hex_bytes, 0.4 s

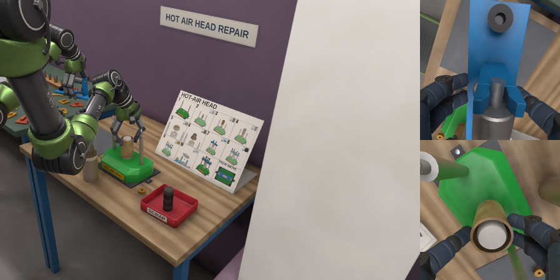R -248 575 1044, -4 100 0, -88 -3 -47, 39, tips 0 -28 145, 12 28 146, -12 28 146. L -473 464 1185, 0 100 0, 29 0 96, 47, tips 0 33 145, 12 -31 146, -12 -31 146. Base. Camera 706, 5 46 89, 99 -10 0

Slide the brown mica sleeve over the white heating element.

8007FD828800800800A4580077881A80088D818800886810800800800800800800BE9800800800800800800800800800800800800
